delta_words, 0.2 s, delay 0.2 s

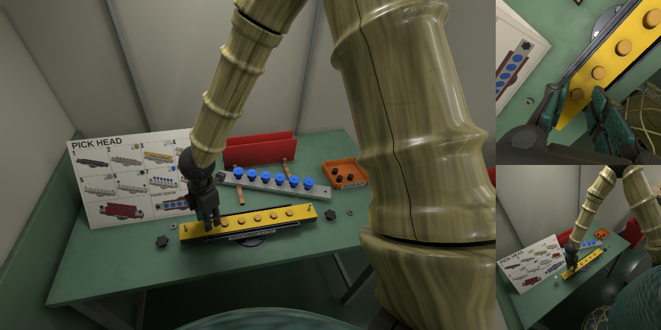R -119 624 412, 0 100 0, 59 -1 -80, 36. Base. Head -22 44. Camera 1576, 0 70 72, 100 0 0

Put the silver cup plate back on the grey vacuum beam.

R right 53 up 15 away 51 ccw 33 tipleft 1 open 12 B500500500
